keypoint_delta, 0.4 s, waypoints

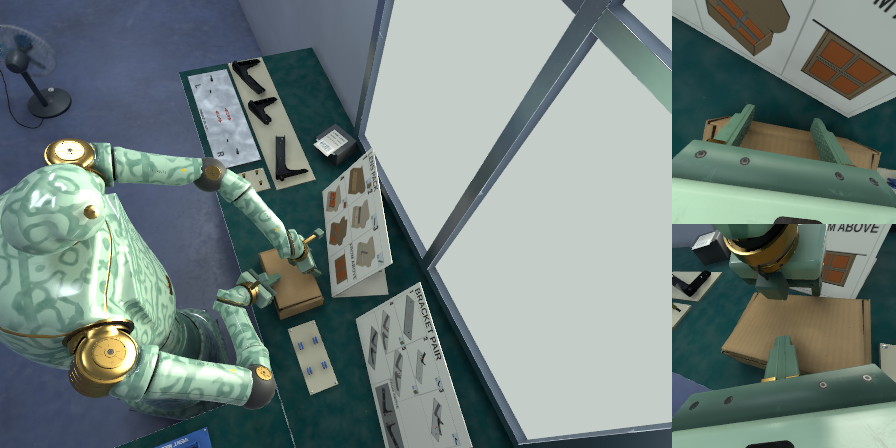R -72 1283 522, 55 57 61, 74 1 -68, 0. L 42 1320 598, 38 91 15, 37 -1 -93, 79. Base. Camera 2177, 8 87 49, 100 -9 0

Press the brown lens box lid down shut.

R498513501496501503503501497 L499501499502500497499500505 B500500500
